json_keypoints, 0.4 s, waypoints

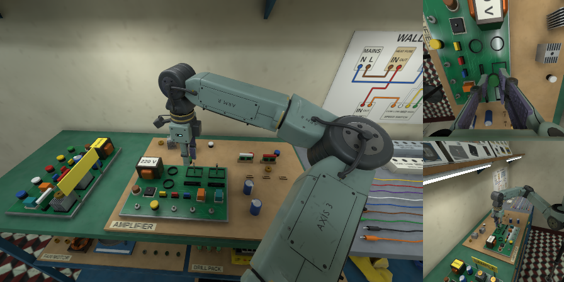R 641 109 120, 1 0 -100, 99 -11 1, 21. Base. Head 4 38. Camera 242 6 504, 79 5 -62, 7 -100 0
{"arm": {"points": [639.7, 109.8, 240.3, 620.8, 111.5, 120.0, 661.4, 107.2, 120.5]}, "base": [0.0, 0.0, 0.000], "head": [0.068, 0.663]}

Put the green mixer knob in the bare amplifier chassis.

{"arm": {"points": [536.2, 217.2, 233.4, 521.1, 218.1, 113.4, 551.2, 217.5, 113.4]}, "base": [0.1, 0.0, 0.000]}
